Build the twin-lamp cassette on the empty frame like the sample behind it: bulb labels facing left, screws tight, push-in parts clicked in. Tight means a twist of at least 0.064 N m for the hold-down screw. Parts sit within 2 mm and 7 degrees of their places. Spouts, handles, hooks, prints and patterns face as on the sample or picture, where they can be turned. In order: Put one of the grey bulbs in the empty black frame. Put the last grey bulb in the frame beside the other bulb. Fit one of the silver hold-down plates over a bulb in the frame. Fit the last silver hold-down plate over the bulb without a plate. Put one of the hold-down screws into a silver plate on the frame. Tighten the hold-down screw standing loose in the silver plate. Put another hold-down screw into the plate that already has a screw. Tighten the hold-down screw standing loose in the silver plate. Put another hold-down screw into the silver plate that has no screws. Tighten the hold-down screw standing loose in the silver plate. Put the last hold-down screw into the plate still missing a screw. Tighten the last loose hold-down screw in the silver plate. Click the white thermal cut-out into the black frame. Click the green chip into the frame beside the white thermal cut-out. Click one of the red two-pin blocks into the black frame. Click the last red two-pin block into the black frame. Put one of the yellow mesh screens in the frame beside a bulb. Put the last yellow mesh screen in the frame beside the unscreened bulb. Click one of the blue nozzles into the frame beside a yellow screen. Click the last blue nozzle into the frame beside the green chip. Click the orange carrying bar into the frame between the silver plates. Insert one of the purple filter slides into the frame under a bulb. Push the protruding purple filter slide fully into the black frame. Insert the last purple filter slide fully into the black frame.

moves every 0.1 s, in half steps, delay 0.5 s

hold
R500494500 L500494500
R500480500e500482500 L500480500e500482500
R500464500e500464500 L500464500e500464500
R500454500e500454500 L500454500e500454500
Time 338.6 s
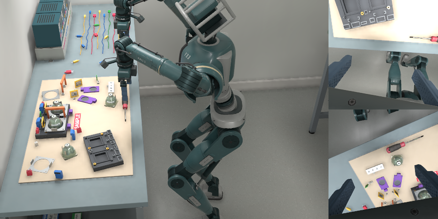C539 R450764701500600499492500400110e493722761 L456774621499600501507499600110e517731579

R500458500e500456500 L500458500e500456500
R500466500e499460502 L500466500e501462498
R500484500e499478502 L500484500
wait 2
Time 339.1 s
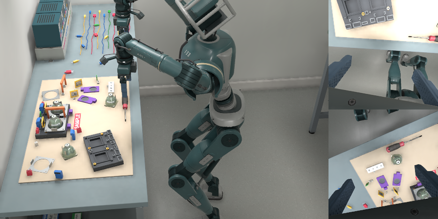C539 R450757701500600500492500400110e493716761 L456767621499600501507499600110e517725579

R500498500 L500498500
hold
hold
B500501507
B500503520
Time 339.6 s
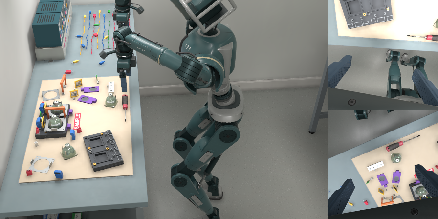C539 R449753701500600500492500400110e493711761 L456763621500600501507499600110e517720579

B500505535
B501507549
B501509561
B500510570
B500511575
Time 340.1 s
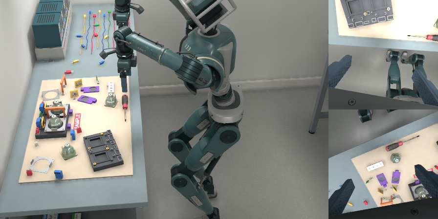C539 R449753699500600499494499400110e491711759 L458763619499600501505500600110e520720578

B500511576
B500510573
B500509569
B501508560
B501507549
